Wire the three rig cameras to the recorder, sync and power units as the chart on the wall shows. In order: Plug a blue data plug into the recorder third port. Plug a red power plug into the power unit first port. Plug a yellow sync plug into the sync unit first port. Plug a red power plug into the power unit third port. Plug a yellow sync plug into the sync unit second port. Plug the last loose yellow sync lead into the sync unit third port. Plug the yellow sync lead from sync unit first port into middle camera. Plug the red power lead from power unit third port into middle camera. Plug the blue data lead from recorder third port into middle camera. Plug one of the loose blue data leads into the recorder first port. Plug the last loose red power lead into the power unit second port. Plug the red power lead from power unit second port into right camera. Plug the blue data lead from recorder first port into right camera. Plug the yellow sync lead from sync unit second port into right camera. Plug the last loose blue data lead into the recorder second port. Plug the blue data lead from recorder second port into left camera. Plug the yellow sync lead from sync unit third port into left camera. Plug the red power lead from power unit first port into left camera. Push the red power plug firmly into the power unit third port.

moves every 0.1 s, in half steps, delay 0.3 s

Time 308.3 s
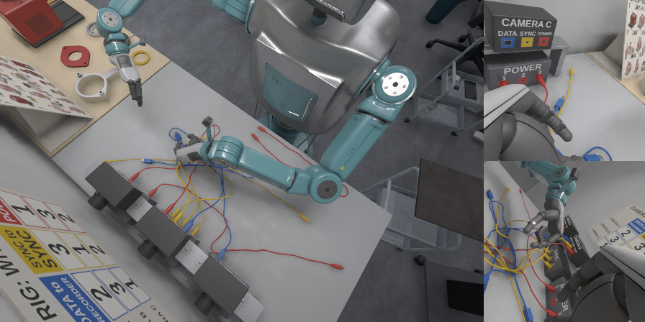C568 R415658366494590458552467421012t515528624i515566625m506543574e438616465 L452672337471559575581473552012t515473625i516434626m506456574e557655295

R501494512485452546500 L490546511
R502492510482452547500
R501494507486464535500 L500504500
R501498503495482515500
R500500500
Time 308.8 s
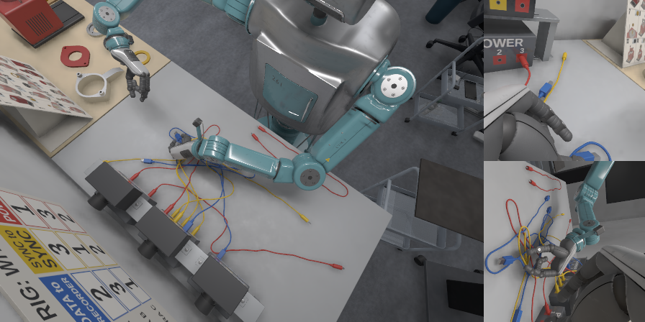C568 R415657369479577440590491457012t515528624i515566625m506543574e438617466 L444688345471559575581474552012t515473625i516434626m506456574e550660306

hold
hold
L497502505
L493506514e491494505
L489516523e487490505
L488522525498498499500e484490506
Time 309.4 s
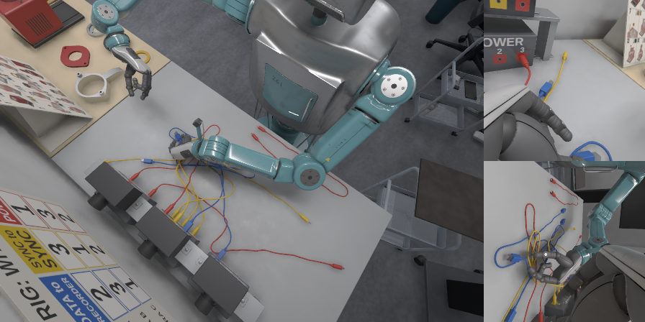C568 R415656369478572434595500468012t515528624i515566625m506543574e438617466 L445688345470559575581474553012t515473625i516434626m506456574e550660306

L492530516e488494506
L497528507501498498500e495496502
L499524502e498496499
L500518500e499496497
Le500496496
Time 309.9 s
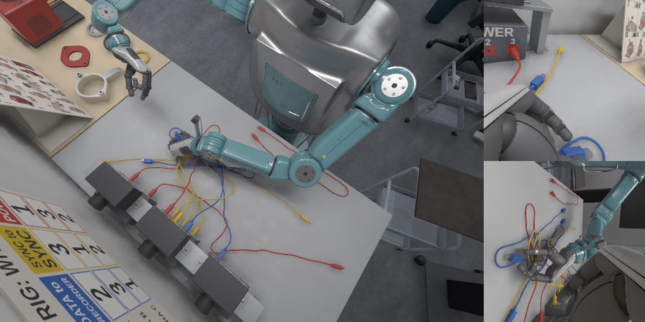C568 R415656369478572434595500468012t515528624i515566625m506543574e438617466 L442692349470560574580474553012t515473625i516434626m506456574e547659308

hold
L502504501i499499500
Li499498500
Lt500498500i499500500
Lt500493500i500505500
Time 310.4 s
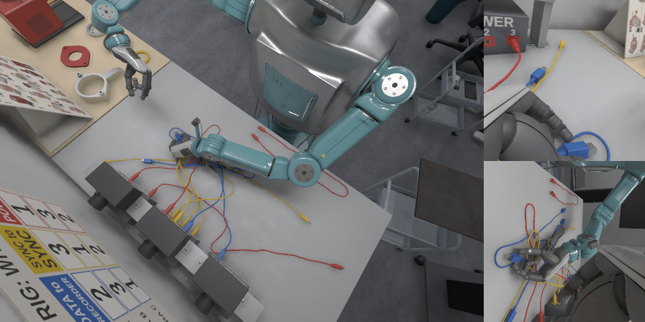C568 R415656369478572434595500468012t515528624i515566625m506543574e438617466 L442696350470559575580473554011t515473625i516435626m506456574e547658307

L503506499e500494496
Lt500494500i500505500e497488492
Lt500499499i500505500
Lt500492498i500507498
Lt501482494i502516494m500500497
Lt502473490i504523490
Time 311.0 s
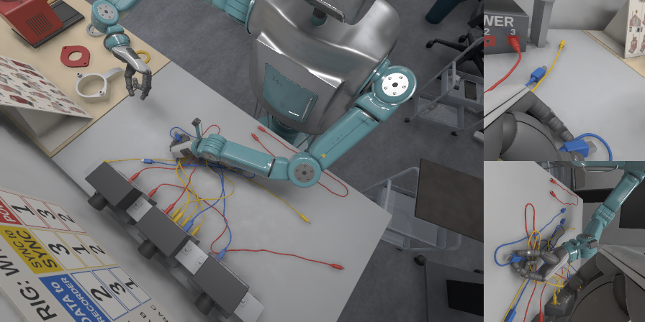C568 R415656369478572434595500468012t515528624i515566625m506543574e438617466 L442696350470559575580473554005t515468625i516439626m506456574e546656306

L500504500t503472489i505524489m500500497
Lm500500497
Lm500500497
L500500500m500500497e499492493
L500494500m500500497e496484489
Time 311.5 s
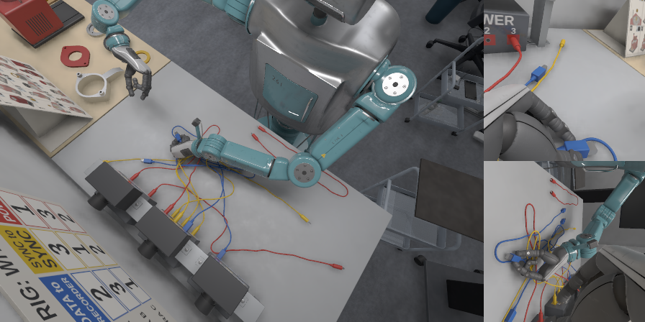C568 R415656369478572434595500468012t515528624i515566625m506543574e438617466 L442697350470560575580473554001t514466625i517442625m506456571e546656306

L500486500e497482488
L500476500m500500497e497480488
L500468500e498478486
L500462500e498480486
L500470500m500499498e498486490
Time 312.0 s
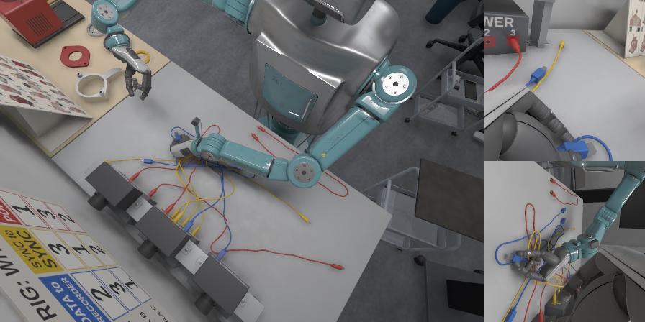C568 R415656369478572434595500468012t515528624i515566625m506543574e438617466 L442695350470560575580473554002t513466625i516442625m507456567e546654304

L500484500
hold
hold
L498502499499500502500
L491504491495496506500t505474490i504522490
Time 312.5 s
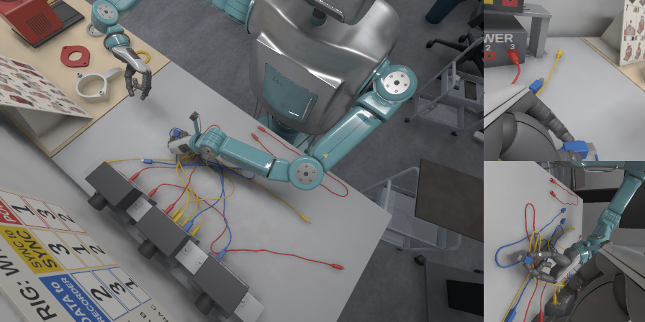C568 R415656369478572434595500468012t515528624i515566625m506543574e438617466 L442688350470560574580473554002t513466625i516442625m507455564e545650302

L480510482490490513500
L474518476483484521500e502518514
L473528478480480524500e505530522
L481532489483482523500t506476491i501521491e508542530
L489532495488486516500e509540528
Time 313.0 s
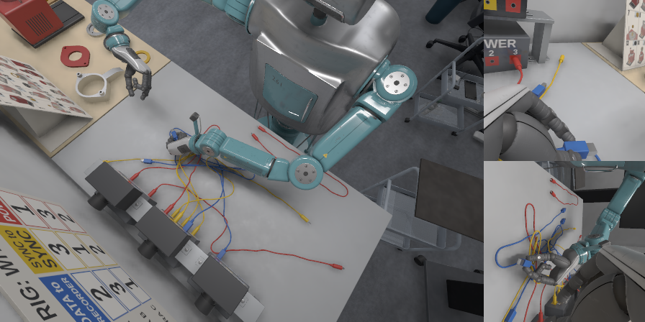C568 R415656369478572434595500468012t515528624i515566625m506543574e438617466 L440689347465561571579479557002t513465625i518442625m507455563e545651303

L495518497493494510500
L498506499
hold
Lt508476491
L500502500t508479492i502518492
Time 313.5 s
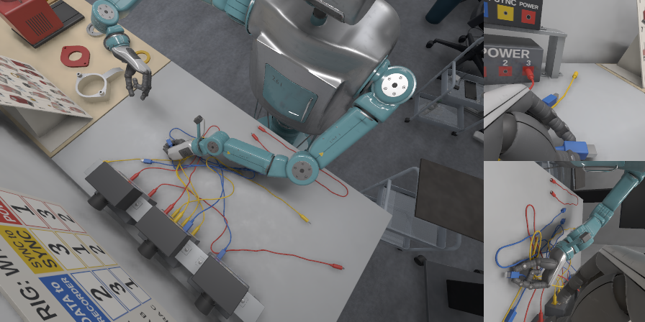C568 R415656369478572434595500468012t515528624i515566625m506543574e438617466 L435696344447562557573499569001t512465624i518442625m507455563e547659308

L500504500t507483494i500515494
L500506500t506486496i499512496
L500508500t505488496i499510496
L500508500t503489497i501509497
L501508498t502490497i501508497
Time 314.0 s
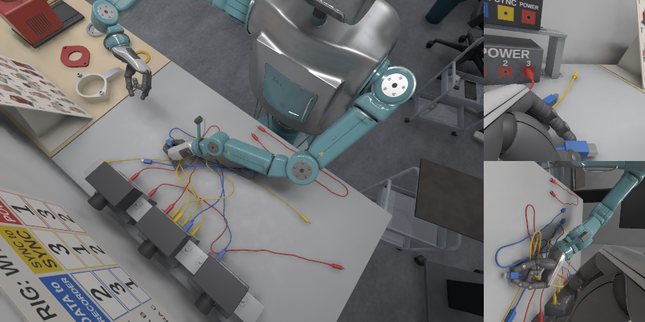C568 R415656369478572434595500468012t515528624i515566625m506543574e438617466 L435696344446562557573500569002t513465624i519442625m507455563e547659309

L501508498t501491498i501507498
hold
Lt500492498i501506498m500500501
Lt499492498
Lt499493498
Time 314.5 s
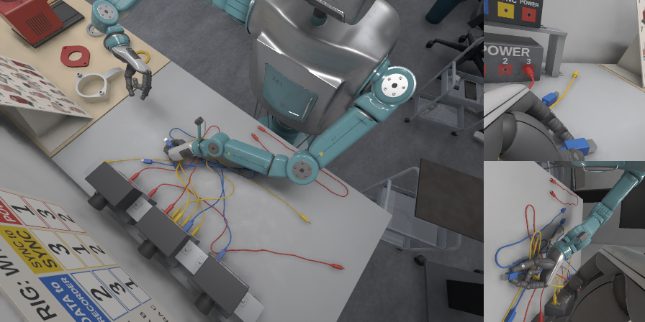C568 R415656369478572434595500468012t515528624i515566625m506543574e438617466 L435697344446561558573500568003t517466625i516441625m507455563e547660309

Lt499490497i502510497m500501502
Lt500478492i504521492
L500504500498498499500t502466484i506532484
L502486501t502462480i505536479m500500499
L510468502498494499500m500499498e504492486
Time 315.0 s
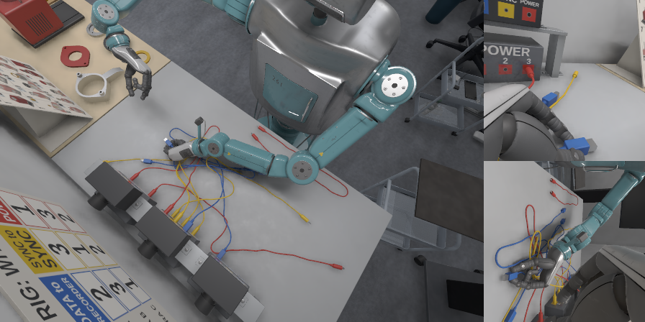C568 R415656369478572434595500468012t515528624i515566625m506543574e438617466 L435697344446561558573500568003t517466625i516441625m507455564e547660309

L533452505498486499500t505463481e519500478
L557452505498476499500e535518481
R500500500 L578466499497464501500t510464481m500500499e549538495
L589480494497456501500e551548509
L593490486497452501500e550550517
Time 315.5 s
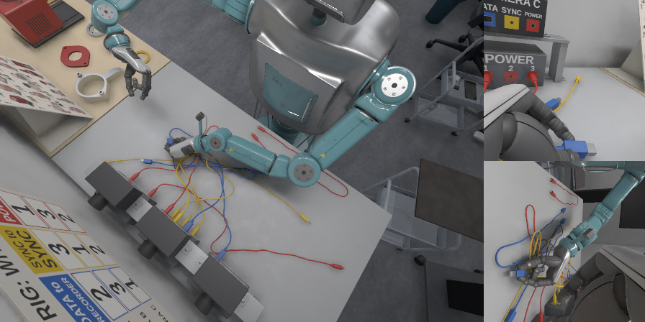C568 R415656369478572434595500468012t515528624i515566625m506543574e438617466 L438691344444563554569500572000t511464624i517442625m507455564e549659307

L592494479497450501500e543546522
L587498470498450499500e538538522
L583500464498450499500e532532522
L580500456496452498500e530526516
L578500453496454500500t512464481i506535480e530522512
